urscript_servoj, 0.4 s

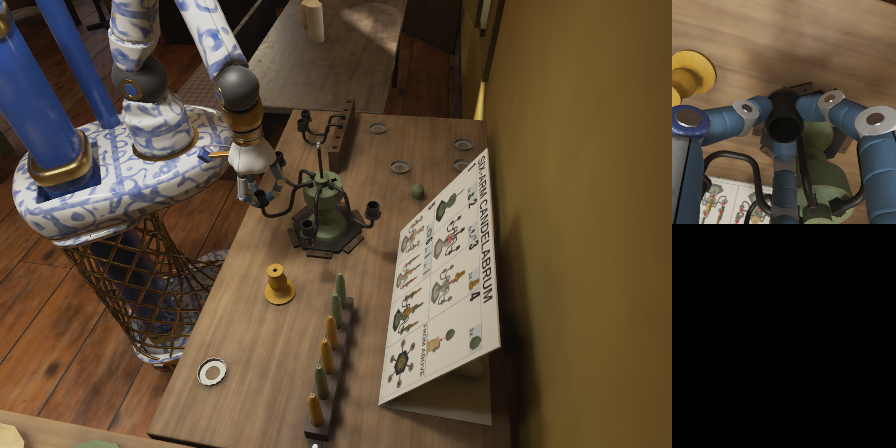R joints 29 17 -36 131 14 37 -116, 211 -291 921, -2 0 -100, 76 65 -2, 20, tips 0 -18 145, 16 9 144, -15 9 145. Torso joints 537. Base. Camera 111 -998 1551, 24 64 -72, 91 -40 -5
servoj([0.4995, 0.2883, -0.6357, 2.2905, 0.2523, 0.6435, -2.0240])
rq_move(220)
set_thumb([0.000, -0.018, 0.145])
set_index([0.016, 0.009, 0.144])
set_middle([-0.015, 0.009, 0.145])
set_torso([0.537])
set_base([0.000, 0.000, 0.0000])

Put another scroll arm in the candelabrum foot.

servoj([0.4995, 0.2895, -0.6337, 2.2897, 0.2551, 0.6425, -2.0247])
rq_move(213)
set_thumb([0.000, -0.019, 0.145])
set_index([0.017, 0.009, 0.145])
set_middle([-0.016, 0.010, 0.145])
